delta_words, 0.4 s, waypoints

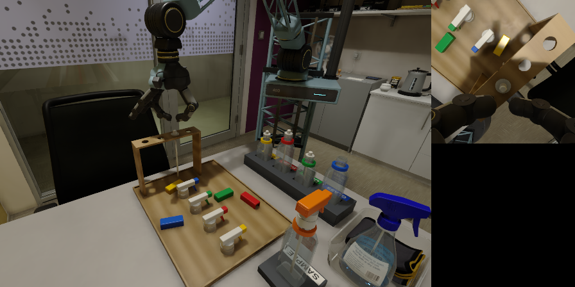R -129 264 659, 1 100 0, -97 1 23, 14, tips 0 -20 158, 30 125 157, 0 17 160, -30 125 157. Base. Camera 508, 1 47 88, 100 -2 0

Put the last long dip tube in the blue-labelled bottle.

R right 1 down 8 tipaway 0 close 1t500501500i500500500m500500500r500500500 B500500500
